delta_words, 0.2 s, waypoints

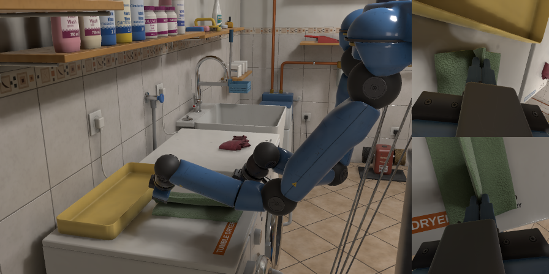R 72 573 1209, -42 82 40, 27 -30 91, 6. L -153 574 1252, -17 71 69, 26 -64 72, 5. Base. Camera 1471, 0 29 96, 100 2 0

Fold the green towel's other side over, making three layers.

R right 1 down 4 tipaway 0 open 24 L down 4 tipaway 1 open 25 B500500500
